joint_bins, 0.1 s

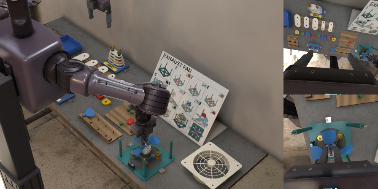R joints 84 69 -124 114 -54 -17 -135, 340 -314 101, 0 0 -100, 100 -9 0, 17. L joints 136 20 -124 90 -75 42 153, 511 114 467, 0 0 -100, 0 -100 0, 110. Torso joints 923. Base. Camera -576 -1173 1452, 55 52 -65, 68 -73 -1

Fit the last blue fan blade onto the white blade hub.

130 126 131 132 121 128 138 48 128 128 128 128 128 128 128 255 128 128 128 128
